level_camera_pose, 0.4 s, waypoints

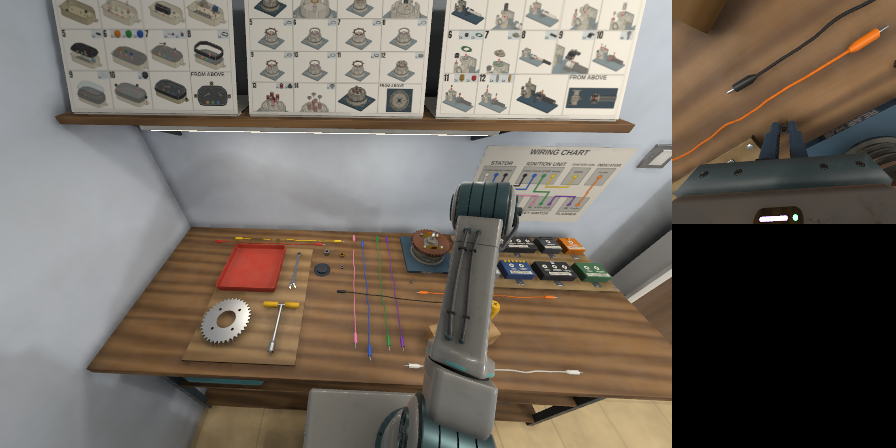R 451 740 526, 0 100 -1, -87 1 50, 12. Base. Head 2 41. Camera 761, 0 66 75, 100 0 0
R613685382500600499413501550012 B500500500 E500500

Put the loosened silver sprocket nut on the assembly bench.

R613688381500600499418501557000
